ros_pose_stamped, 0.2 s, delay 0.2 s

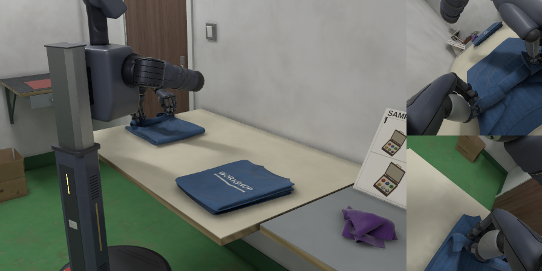R 402 174 854, -8 -23 -97, 33 91 -24, 3, tips 15 32 126, 23 49 125, 3 50 126, -13 48 122, -27 49 110. L 576 114 855, -11 -32 -94, 32 88 -34, 3, tips 15 -37 125, 21 -55 126, 4 -54 127, -13 -48 122, -28 -49 110. Base. Camera -1149 -1306 1489, 78 54 -32, 57 -82 -2
right_pose: {position: {x: 0.4021, y: 0.1736, z: 0.8539}, orientation: {x: -0.171, y: -0.978, z: 0.122, w: 0.019}}
right_gripper: {position: 0.0027}
right_thumb: {thumb_x: 0.0147, thumb_y: 0.0317, thumb_z: 0.1256}
right_index: {index_x: 0.0231, index_y: 0.0486, index_z: 0.1252}
right_middle: {middle_x: 0.0029, middle_y: 0.0502, middle_z: 0.1261}
right_ring: {ring_x: -0.0128, ring_y: 0.0477, ring_z: 0.1216}
right_little: {little_x: -0.0272, little_y: 0.0486, little_z: 0.1096}
left_pose: {position: {x: 0.5760, y: 0.1144, z: 0.8545}, orientation: {x: -0.170, y: -0.970, z: 0.170, w: 0.028}}
left_gripper: {position: 0.0026}
left_thumb: {thumb_x: 0.0150, thumb_y: -0.0369, thumb_z: 0.1249}
left_index: {index_x: 0.0208, index_y: -0.0554, index_z: 0.1261}
left_middle: {middle_x: 0.0039, middle_y: -0.0535, middle_z: 0.1269}
left_ring: {ring_x: -0.0126, ring_y: -0.0479, ring_z: 0.1217}
left_little: {little_x: -0.0276, little_y: -0.0488, little_z: 0.1095}
base: {forward: 0.0000, left: 0.0000, turn_left: 0.000}

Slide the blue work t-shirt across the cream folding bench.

right_pose: {position: {x: 0.4028, y: 0.1803, z: 0.8476}, orientation: {x: -0.171, y: -0.977, z: 0.128, w: 0.021}}
right_gripper: {position: 0.0000}
right_thumb: {thumb_x: 0.0167, thumb_y: 0.0564, thumb_z: 0.1174}
right_index: {index_x: 0.0202, index_y: 0.0381, index_z: 0.1208}
right_middle: {middle_x: 0.0041, middle_y: 0.0429, middle_z: 0.1224}
right_ring: {ring_x: -0.0125, ring_y: 0.0473, ring_z: 0.1220}
left_pose: {position: {x: 0.5751, y: 0.1177, z: 0.8482}, orientation: {x: -0.169, y: -0.971, z: 0.169, w: 0.027}}
left_gripper: {position: 0.0000}
left_thumb: {thumb_x: 0.0168, thumb_y: -0.0573, thumb_z: 0.1173}
left_index: {index_x: 0.0206, index_y: -0.0432, index_z: 0.1219}
left_middle: {middle_x: 0.0045, middle_y: -0.0446, middle_z: 0.1226}
left_ring: {ring_x: -0.0123, ring_y: -0.0476, ring_z: 0.1211}
left_little: {little_x: -0.0280, little_y: -0.0495, little_z: 0.1095}
